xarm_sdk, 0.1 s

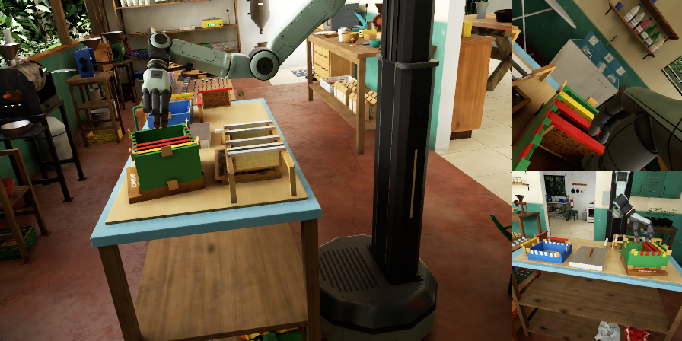R 729 181 1051, 16 19 -97, -4 98 18, 27, tips 19 33 148, 31 80 149, 9 79 149, -13 49 78. Base. Camera 537 1425 1403, -6 -91 -40, -99 10 -8
arm.set_servo_cartesian([728.7, 181.2, 1051.5, 169.4, 9.4, -179.6])
arm.set_gripper_position(202)
arm.move_thumb(19.4, 33.2, 148.3)
arm.move_index(30.9, 80.3, 149.3)
arm.move_middle(8.8, 79.0, 149.3)
arm.move_ring(-13.4, 48.6, 78.0)
base.move(0.0, 0.0, 0.0)

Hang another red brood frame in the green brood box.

arm.set_servo_cartesian([730.0, 141.2, 1058.7, 169.9, 8.6, -188.8])
arm.set_gripper_position(207)
arm.move_thumb(19.4, 32.7, 148.3)
arm.move_index(30.9, 80.0, 149.3)
arm.move_middle(7.8, 79.9, 149.3)
arm.move_ring(-13.4, 48.5, 79.1)
